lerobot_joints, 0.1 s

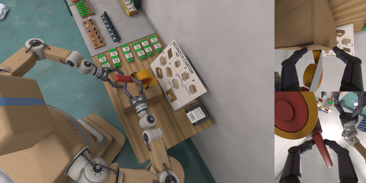R joints 53 64 -73 121 5 5 -43, 445 -127 373, 52 85 1, -80 49 -35, 17, tips 0 -18 145, 0 16 146. L joints 71 25 -90 97 -22 -20 -9, 478 -36 210, 43 -72 -54, 85 52 -2, 70, tips 0 43 146, 0 -43 146. Torso joints 538. Base. Camera 169 -338 1133, 31 17 -94, 58 -81 4
{"right_j1.pos": 53.2, "right_j2.pos": 64.5, "right_j3.pos": -72.8, "right_j4.pos": 121.3, "right_j5.pos": 5.2, "right_j6.pos": 5.4, "right_j7.pos": -42.6, "right_grip.pos": 14, "right_thumb_x.pos": 0.0, "right_thumb_y.pos": -18.3, "right_thumb_z.pos": 145.5, "right_index_x.pos": 0.0, "right_index_y.pos": 15.5, "right_index_z.pos": 145.9, "left_j1.pos": 71.2, "left_j2.pos": 25.0, "left_j3.pos": -90.3, "left_j4.pos": 97.5, "left_j5.pos": -22.1, "left_j6.pos": -20.1, "left_j7.pos": -8.8, "left_grip.pos": 56, "left_thumb_x.pos": 0.0, "left_thumb_y.pos": 43.4, "left_thumb_z.pos": 146.1, "left_index_x.pos": 0.0, "left_index_y.pos": -43.5, "left_index_z.pos": 146.3, "t1.pos": 538.0, "forward.pos": 0.0, "left.pos": 0.0, "turn_left.pos": 0.0}

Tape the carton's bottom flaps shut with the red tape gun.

{"right_j1.pos": 53.4, "right_j2.pos": 64.5, "right_j3.pos": -72.6, "right_j4.pos": 121.4, "right_j5.pos": 4.9, "right_j6.pos": 5.3, "right_j7.pos": -41.3, "right_grip.pos": 2, "right_thumb_x.pos": 0.0, "right_thumb_y.pos": 14.8, "right_thumb_z.pos": 126.9, "right_index_x.pos": 0.0, "right_index_y.pos": -28.9, "right_index_z.pos": 115.8, "left_j1.pos": 72.9, "left_j2.pos": 22.0, "left_j3.pos": -92.1, "left_j4.pos": 92.9, "left_j5.pos": -21.8, "left_j6.pos": -19.0, "left_j7.pos": -8.6, "left_grip.pos": 53, "left_thumb_x.pos": 0.0, "left_thumb_y.pos": 43.5, "left_thumb_z.pos": 146.1, "left_index_x.pos": 0.0, "left_index_y.pos": -40.8, "left_index_z.pos": 147.2, "t1.pos": 535.6, "forward.pos": -10.8, "left.pos": 6.4, "turn_left.pos": 0.0}
